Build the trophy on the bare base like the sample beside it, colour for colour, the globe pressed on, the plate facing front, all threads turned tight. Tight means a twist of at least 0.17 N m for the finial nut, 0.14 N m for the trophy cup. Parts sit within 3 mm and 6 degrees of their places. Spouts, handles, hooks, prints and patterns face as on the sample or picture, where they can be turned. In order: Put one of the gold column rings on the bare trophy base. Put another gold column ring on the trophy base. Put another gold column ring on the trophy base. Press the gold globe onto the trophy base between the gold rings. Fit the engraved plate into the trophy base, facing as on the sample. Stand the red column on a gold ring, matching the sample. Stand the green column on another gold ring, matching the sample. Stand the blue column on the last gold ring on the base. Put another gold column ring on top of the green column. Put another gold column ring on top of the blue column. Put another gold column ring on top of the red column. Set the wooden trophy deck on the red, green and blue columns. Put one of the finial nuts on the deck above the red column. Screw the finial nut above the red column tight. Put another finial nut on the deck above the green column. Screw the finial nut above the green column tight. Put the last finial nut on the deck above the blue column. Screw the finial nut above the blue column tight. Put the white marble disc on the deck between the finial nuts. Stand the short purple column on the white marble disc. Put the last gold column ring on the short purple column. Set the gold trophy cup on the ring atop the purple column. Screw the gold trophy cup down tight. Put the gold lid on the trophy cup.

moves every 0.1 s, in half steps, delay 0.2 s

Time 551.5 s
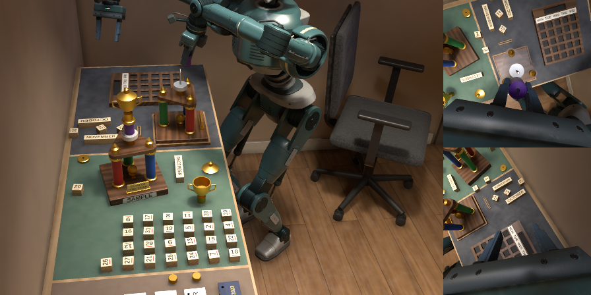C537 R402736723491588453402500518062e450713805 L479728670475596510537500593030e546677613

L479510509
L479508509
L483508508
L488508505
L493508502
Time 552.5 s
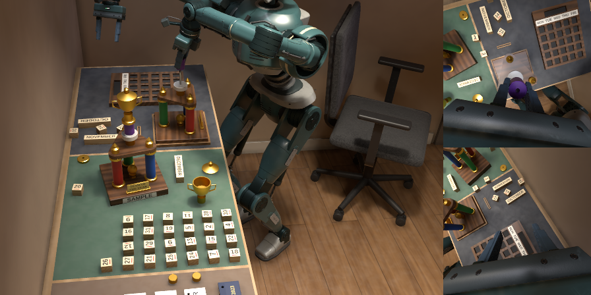C537 R402736723491588453402500518062e450713805 L473733672475596510537500593030e541679615

L500520500
L500518500
L500512500
L500504500
hold
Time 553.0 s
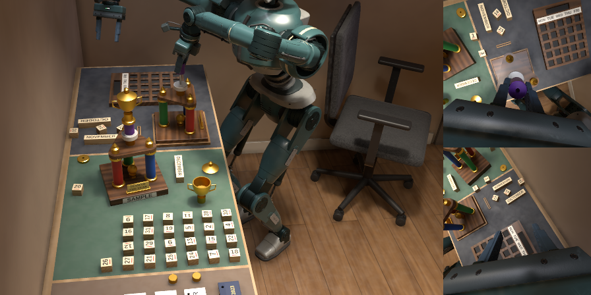C537 R402736723491588453402500518062e450713805 L473737673475596510537500593030e540681615

hold
L500510500
L500528500
L500542500
L500544500
L500538500
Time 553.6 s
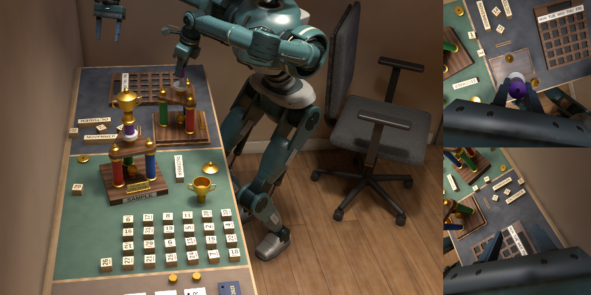C537 R402736723491588453402500518062e450713805 L473743672475596510537500593030e539683614

L500528500
L502516501
hold
hold
R500500500 L500502500501500498514
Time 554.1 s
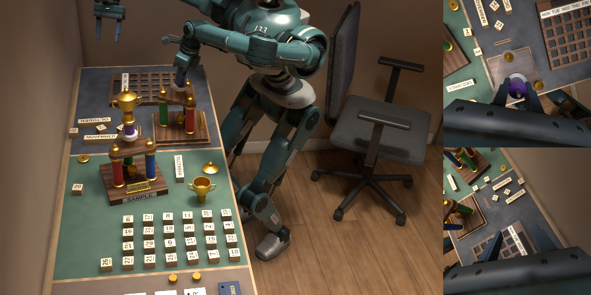C537 R402736723491588453402500518062e450713805 L473748672475596510537500593030e538686614

hold
L500502500500500500500
hold
R499502496 L500496500
R498510479500502500500 L500478500
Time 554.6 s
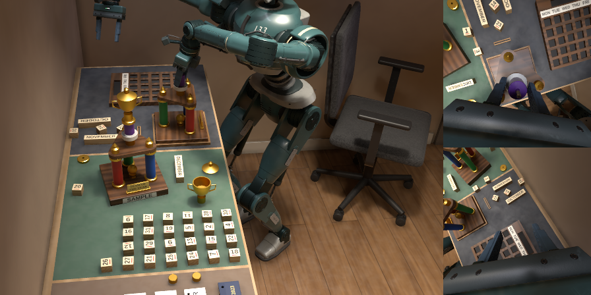C537 R402736723491588453402500518062e450713805 L473749673476596510537500593044e538686614

R497522460498506501496 L500456500
R494534434496508501500e481496472 L501436498
R491542414493512502500e474496461 L502430494500498500500
R490546404491514504500 L514446479501492498500
R492552398491514502500 L529466458499482498500
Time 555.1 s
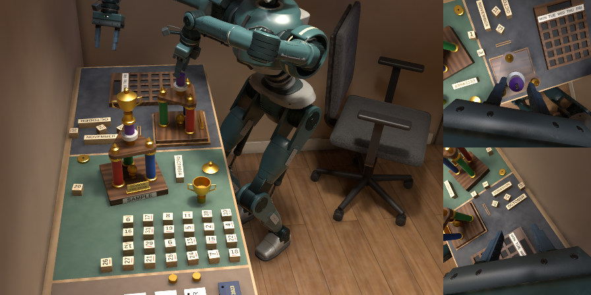C537 R401742710488586451403500524058e445712799 L474736672475596510536500593044e540681614

R490552395491514502500 L548486433499472498500
R490552395493514504500 L562500416499466496500
R490552397493514504500 L568508407500462494500
R490550397491512504500 L568508407500462494500e590502463
R490552397491514504500 L571508406498462493500
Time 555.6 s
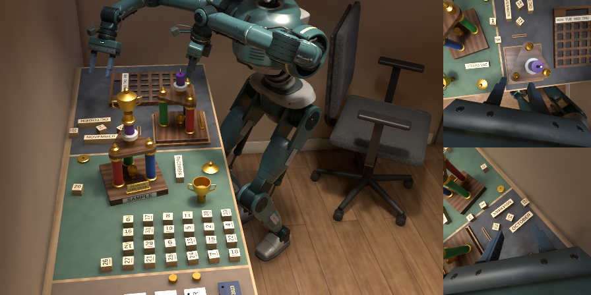C537 R398757680479582446407500537058e437715781 L489733652477597503508499600044e557680605

R489550399492514506500e483516412 L570506408499462496500
R490552397492514506500e489518407 L571506406499460496500
R488550397492514506500e496522405 L569506405500460494500
R489550399493514504500e502526399 L570508408500462494500
R487550399493514504500 L570508408500462494500
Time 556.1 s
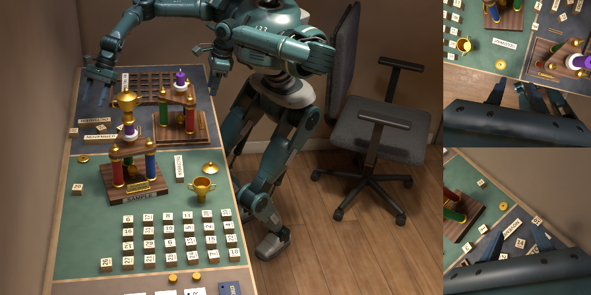C537 R396770655471578444412500547058e433720757 L506735630481598496476499597044e582684598

R489548401492514506500 L566506413502464494500
R489546407492514506500 L558506421502466494500
R491542416495512505500 L544504442501474496500
R490538424495510505500 L527502462499484498500
R493534446495508505500 L513500483
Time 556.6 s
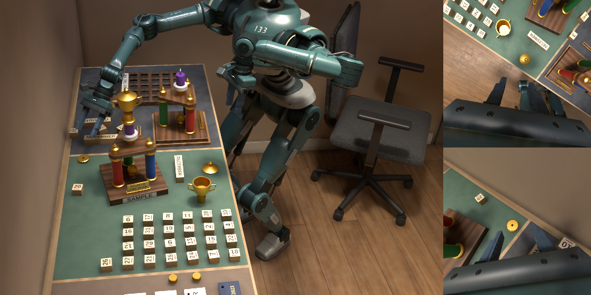C537 R393783630461573444418500557058e439729730 L522736609487599493447499585044e601693597

R495532467 L504500495
R494522484 L500500500500500500500
R498512493500502500500
R499506498
hold
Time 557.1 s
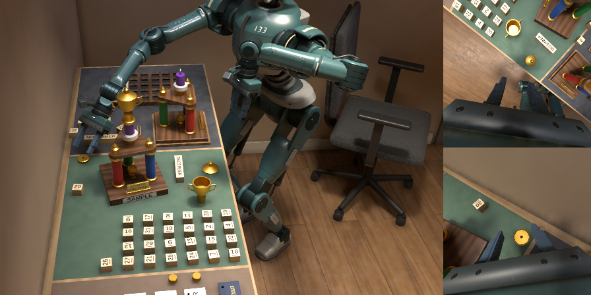C537 R392789621458571444420500560058e446733718 L524736606488599492445500583044e603694597

hold
hold
R497516503
R495530503
R494540500
R496540501
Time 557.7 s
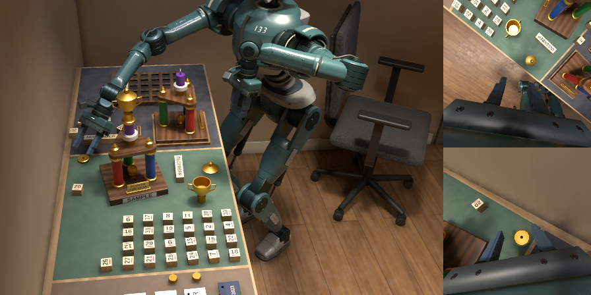C537 R392792622458571444420500560058e447735717 L524736606488599492445500583044e603694597

R498532501
R500522500
R501510498
hold
R500500500
